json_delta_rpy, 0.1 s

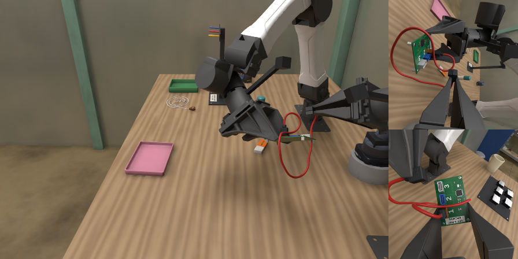R 251 104 158, -37 80 -48, 65 59 48, 49. L 186 85 207, 65 -59 -49, -4 -67 74, 7. Camera 379 618 455, 7 -87 -48, -100 -7 -2

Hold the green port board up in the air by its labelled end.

{"right": {"grip": 0.52}, "left": {"position": {"x": 1.2, "y": 1.7, "z": -1.3}, "rotation": {"roll": -0.2, "pitch": 0.1, "yaw": 0.0}, "grip": 0.00}}
